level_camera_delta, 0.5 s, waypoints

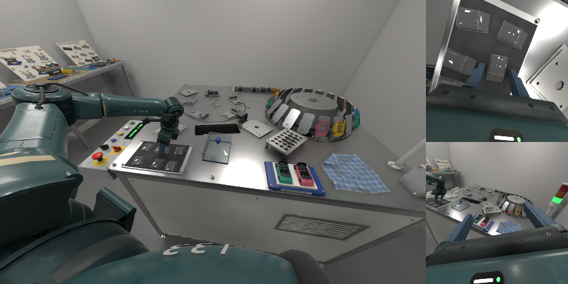R 443 119 24, -20 7 98, 90 -39 21, 110. L -222 427 469, -38 92 0, 2 0 100, 52. Base. Head 29 40. Camera 445, 0 64 76, 100 0 0

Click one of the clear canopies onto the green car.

L500500500500500500478 B500500500
